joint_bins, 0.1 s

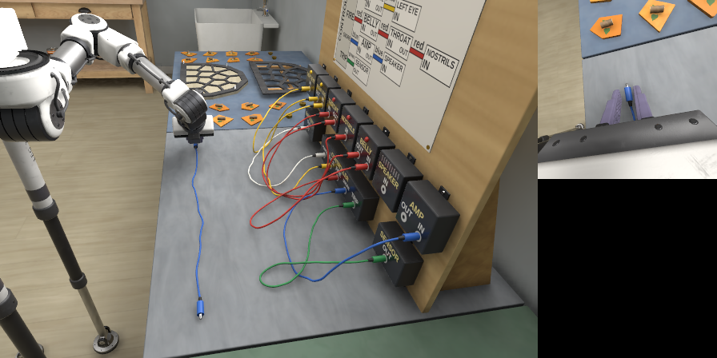R joints -86 102 104 136 -62 -102 -140, 552 265 33, 0 64 -76, 100 0 0, 22. Torso joints 623. Base. Camera 574 -711 574, 18 79 -58, 98 -19 5

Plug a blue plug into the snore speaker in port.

129 127 130 127 130 128 127 52 128 128 128 128
